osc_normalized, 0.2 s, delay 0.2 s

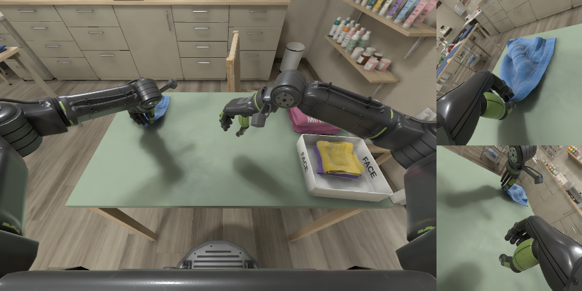R 476 -47 124, 4 7 -100, 55 83 8, 30, tips 15 24 124, 21 69 125, 4 69 125, -12 70 122, -28 72 110. L 599 279 50, 3 4 -100, -66 -75 -5, 1, tips 16 -42 123, 20 -58 125, 4 -58 125, -12 -53 122, -27 -55 109. Base. Head 0 52. Camera 99 0 524, 61 0 -79, 0 -100 0

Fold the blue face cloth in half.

[0.045, 0.030, -0.007, -0.002, -0.009, 0.046, 0.37, 0.000, 0.000, 0.000, 0.000, 0.000, 0.000, 0.000, 0.000, 0.000, 0.000, 0.000, 0.000, 0.000, 0.000, 0.000, -0.145, -0.102, 0.005, 0.002, 0.009, -0.038, 1.00, 0.000, 0.000, 0.000, 0.000, 0.000, 0.000, 0.000, 0.000, 0.000, 0.000, 0.000, 0.000, 0.000, 0.000, 0.000, 0.000, 0.000, 0.000, 0.000, 0.000]
